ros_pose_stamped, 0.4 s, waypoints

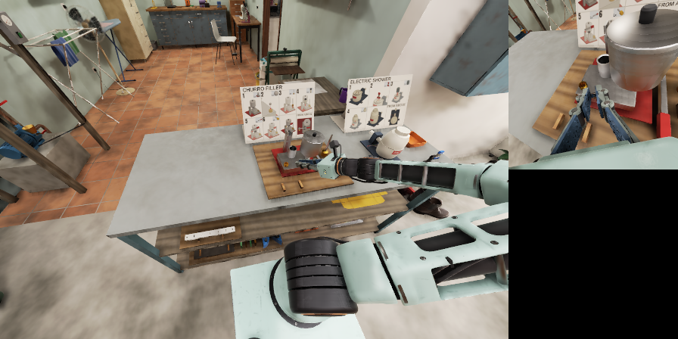R 471 -189 96, 71 40 -58, 49 -87 1, 13. Base. Camera -4 120 656, 64 -12 -75, -19 -98 0
pose: {position: {x: 0.4709, y: -0.1887, z: 0.0965}, orientation: {x: -0.858, y: -0.228, z: -0.446, w: 0.115}}
gripper: {position: 0.0125}
base: {forward: 0.0000, left: 0.0000, turn_left: 0.000}

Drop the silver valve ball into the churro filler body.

pose: {position: {x: 0.5000, y: -0.1434, z: 0.1025}, orientation: {x: -0.843, y: -0.279, z: -0.438, w: 0.144}}
gripper: {position: 0.0084}
base: {forward: 0.0000, left: -0.0001, turn_left: 0.000}
